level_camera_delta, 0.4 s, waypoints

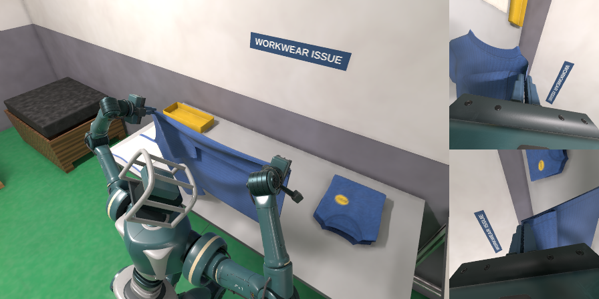R 200 603 588, 49 51 71, -29 86 -42, 3. L -310 603 948, 49 51 71, 29 -86 42, 4. Base. Camera 1923, 0 66 75, 100 0 0

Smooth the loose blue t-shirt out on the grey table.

R481493473505500496498 L480493473505500496497
